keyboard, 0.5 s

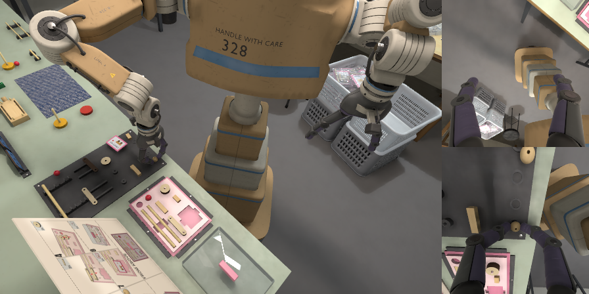R -164 742 511, 0 100 -1, 69 0 72, 14, tips 0 -15 146, 0 15 146. L 323 467 397, 0 100 0, -98 0 18, 126, tips 0 75 146, 0 -74 147. Base. Camera 757, 6 79 61, 100 -8 0

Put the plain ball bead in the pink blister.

R> a2 r34 s14 q3 x13 thumb 0 -1 0 index 0 1 0
